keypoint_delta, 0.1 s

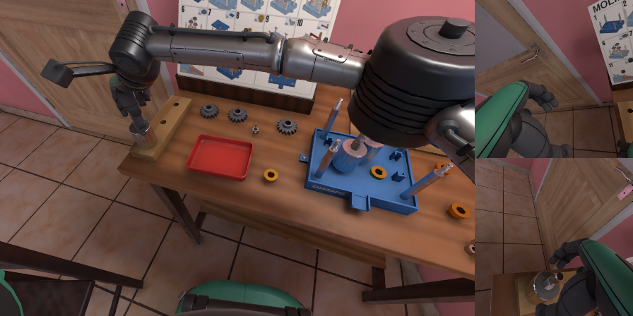R -238 333 348, -11 99 -10, -62 0 78, 63, tips 15 8 124, 24 86 125, 6 86 125, -10 40 66, -22 39 59. L -318 83 429, 1 100 -1, 15 -1 -99, 58, tips 15 -10 124, 24 -83 125, 7 -83 125, -10 -41 66, -21 -39 59. Base. Head 6 46. Camera 1265, -1 81 58, 100 2 0

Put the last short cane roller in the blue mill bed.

R501507501503501497497501504t500500500i500499500m500500500r500500500l500500500 L500500500499500504501500495t500500500i500500500r500500500l500500499 B500500500
